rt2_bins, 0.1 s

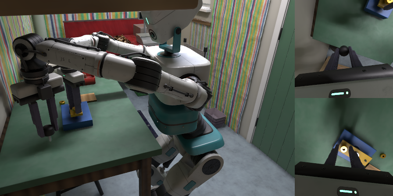R 484 30 82, 0 0 -100, 48 -88 0, 38. L 559 261 145, 1 -1 -100, -83 -55 0, 35. Base. Camera 429 913 561, -25 -85 -46, -96 27 1

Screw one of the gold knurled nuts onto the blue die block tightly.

0 128 128 128 128 128 129 179 128 128 128 128 128 128 208 128 128 128
